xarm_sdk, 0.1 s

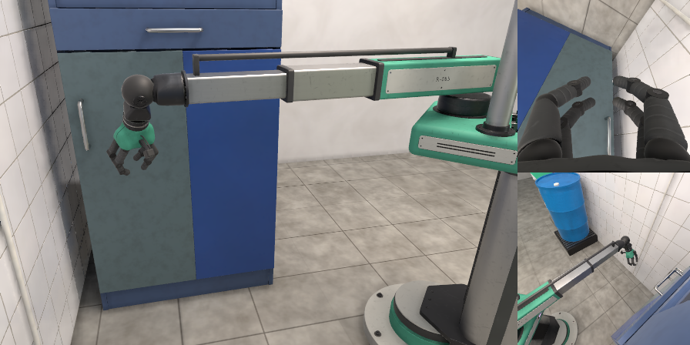R 761 643 746, 44 -20 -87, 32 94 -5, 32, tips 18 -26 146, 18 22 145, -18 22 145, -18 -22 145. Camera -34 1326 1156, 47 -79 -40, -86 -51 1
arm.set_servo_cartesian([761.4, 643.3, 745.6, -176.5, 28.9, 162.7])
arm.set_gripper_position(213)
arm.move_thumb(18.4, -26.0, 146.0)
arm.move_index(18.4, 21.6, 145.2)
arm.move_middle(-18.4, 21.6, 145.2)
arm.move_ring(-18.4, -21.6, 145.2)

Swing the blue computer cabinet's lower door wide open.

arm.set_servo_cartesian([811.2, 635.1, 754.2, -176.8, 33.0, 160.3])
arm.set_gripper_position(286)
arm.move_thumb(18.4, -29.3, 146.8)
arm.move_index(18.4, 29.2, 146.4)
arm.move_middle(-18.4, 29.2, 146.4)
arm.move_ring(-18.4, -29.2, 146.4)
